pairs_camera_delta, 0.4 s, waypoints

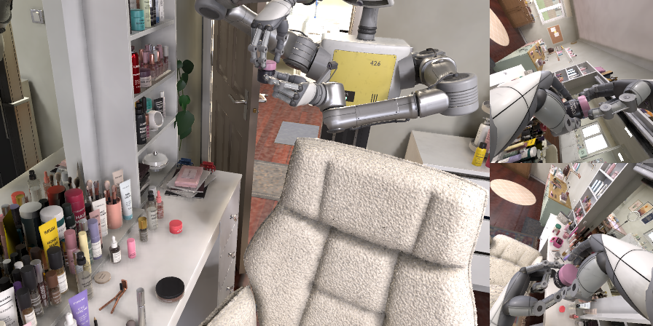R 63 -264 1092, -5 89 45, -64 31 -70, 59, tips 12 13 134, 26 88 136, 7 89 136, -11 44 71. L 62 -230 1112, -92 -38 -13, 9 -50 86, 23, tips 14 -25 133, 17 -79 135, 7 -49 68, -11 -47 60. Camera 921, 6 -89 -45

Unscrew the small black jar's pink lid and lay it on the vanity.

R: position x=-1 y=+0 z=+0 rotation rx=+0.1 ry=+5.7 rz=+3.5 grip=-1 thumb thumb_x=+0 thumb_y=+0 thumb_z=+0 index index_x=+0 index_y=+0 index_z=-1 middle middle_x=+1 middle_y=+0 middle_z=+0 ring ring_x=+0 ring_y=+0 ring_z=+0 | L: position x=+0 y=-1 z=+1 rotation rx=-0.1 ry=+0.0 rz=+0.0 grip=-15 thumb thumb_x=+3 thumb_y=-40 thumb_z=-16 index index_x=+6 index_y=+46 index_z=-19 middle middle_x=+0 middle_y=+1 middle_z=+1 ring ring_x=+0 ring_y=+0 ring_z=+0
